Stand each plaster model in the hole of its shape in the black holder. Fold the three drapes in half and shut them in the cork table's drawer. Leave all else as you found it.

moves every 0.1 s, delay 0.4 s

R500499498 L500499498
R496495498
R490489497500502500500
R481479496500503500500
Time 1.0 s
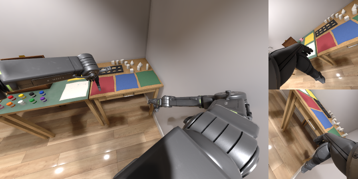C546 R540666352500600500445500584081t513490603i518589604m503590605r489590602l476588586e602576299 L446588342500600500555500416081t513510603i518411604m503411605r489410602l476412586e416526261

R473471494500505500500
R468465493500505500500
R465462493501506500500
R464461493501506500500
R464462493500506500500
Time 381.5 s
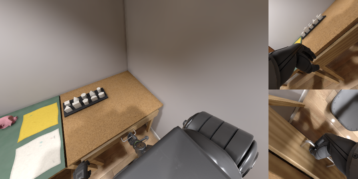C546 R493696309447514583507599487000t512539601i516543606m503539604r490541601l478546591e569623256 L437665252491599515554517418022t512478605i518444605m503443605r489443602l477441592e432609156

R495500509
R495500508t499500501m500501501r500501501
R497500507
Rt499501501l500499500
R499499503t500507498i499494498m500499500r500499499
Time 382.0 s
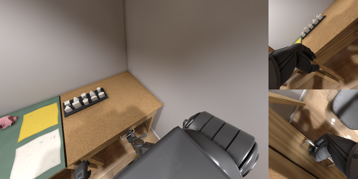C546 R491696313447514583507599487000t512535601i519543606m503540604r490543601l477547592e567624258 L437665252491599515554517418022t512478605i518444605m503443605r489443602l477441592e432609156

Rt502519491i498486494m501495498r500497498l500498499
Rt505530482i497479489m501492495r500496498
Rl500498499
R500499501i500478488
Rt505527483i498478488r500499500
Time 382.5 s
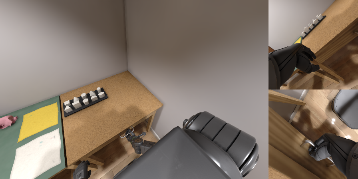C546 R490697315447514583507599487000t512536602i519543606m503540604r490544602l477546592e566625260 L437665252491599515554517418022t512478605i518444605m503443605r489443602l477441592e432609156

hold
hold
R499499502t504523485i498481490m500492496
R498499503t502515491i498486494m499495498l501500500
R497499505t501507496i500491497m500497499r500502501
R496499506t501498500i501495499m501500501l500501501
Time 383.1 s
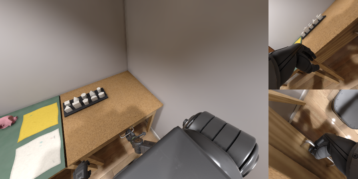C546 R490697315447514583507599487000t512541601i518542605m505540604r490540600l477544591e566625260 L437665252491599515554517418022t512478605i518444605m503443605r489443602l477441592e432609156

R496499506t500494501i500497499m500501501r500503501
R496498506m500501501
R496499505
R496499506r500501501l500499500
R495499506i499497499
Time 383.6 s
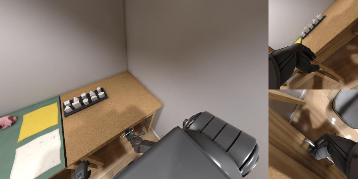C546 R489697316447514583507599487000t512539601i521543606m503539604r490541601l477545592e565625260 L438665252491599515554517418022t512478605i518444605m503443605r489443602l477441592e432609156

R496499506
R496499505t499499501
Ri499496499l500499499
Rr500499500
Rl500499500
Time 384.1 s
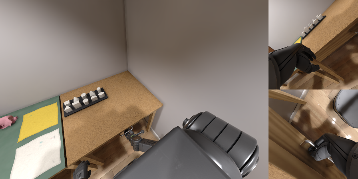C546 R487697319447514583507599487000t512536601i519543606m503540604r490544602l477545592e563625262 L437665252491599515554517418022t512478605i518444605m503443605r489443602l477441592e432609156

Rt499499500l500501500
Ri499495498l501500500
Rl500499500
Rl499500500
Rm500501501l499500500
Ri498495498
R499498501
Rl501500500
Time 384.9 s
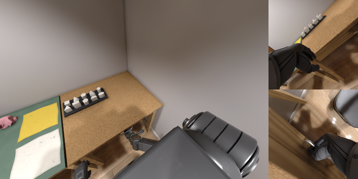C546 R486697319447514583507599487000t512537602i519543606m503539604r490543602l477545592e562625263 L437665252491599514554517418022t512478605i518444605m503443605r489443602l477441592e432609156

R498498502
R498498502
R498498502
Rt499499500
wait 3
R498498501
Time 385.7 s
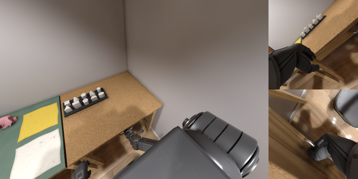C546 R486697320446514583507599487000t512536602i518543606m503539604r490543602l477545592e562625263 L437665252491599514554517418022t512478605i518444605m503443605r489443602l477441592e432609156

R498498502
R498498503
R497498503
R497498504
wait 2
R497498504t501512495i499489495m500499499r500498499
Rt503524487i498482491m500495497r500496498l500499500
Rt505529483i496479489m501493497r500496498
R497497504
Rt505523485m502493496r500498499l500499500
Rm502492496
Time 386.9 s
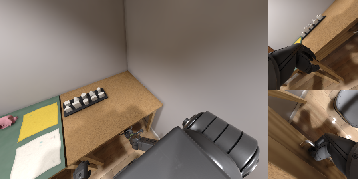C546 R486697320446514583507599487000t512538601i520541605m503538603r490542602l477545592e561626264 L437665252491599515554517418022t512478605i518444605m503443605r489443602l477441592e432609156

Rt506523486
Ri496479489l500499499
Rt503512494i498489495m501496498l500499500
R498497502t500500499i500499500m501500500l500501500
R499497501t500499499i500501500m500501500r500501500
R499498500t500498500i501500500m500501500r500502500l500502500
R500498499t500498500i499500500m500502500r500503500l500502500
Rt500497500i500501500m500503500r500504500l499502500
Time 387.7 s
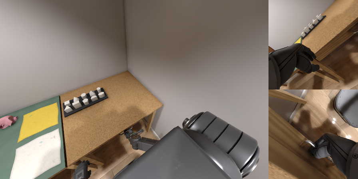C546 R486697320447515583507599487000t511544600i518541605m503539604r490538600l477543591e561626264 L437665252491598515554517418022t512478605i518444605m503443605r489443602l477441592e431609156

Rt500487503i500510499m500509500r500507500l499510500
Rt500478505i499517498m499517502r499516502l500515500
Rt500475505i499516499m499518502r499519502l500514500
Rt500482502m501513501r500514502l500509500
R500500501t500484501r500508501
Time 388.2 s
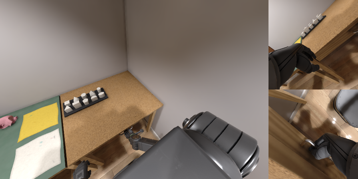C546 R486696320447514583507599487000t512543599i519545606m503541604r490540600l477547592e562625263 L437665252491599515554517418022t512478605i518444605m503443605r489443602l477441592e432609156

Rt500485501
Rt500486501
Rt500487501
Rt500488501
Rt500489501
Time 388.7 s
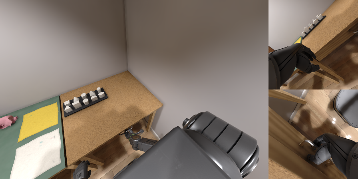C546 R486696320447515583507599487027t513522603i518562605m503561605r489560602l477563592e562625263 L437665252491599515554517418022t512478605i518444605m503443605r489443602l477441592e432609156

R499499502
R501499500t500490501
R503499497
R507500491
R510500486t500497500
R512500482t500507500
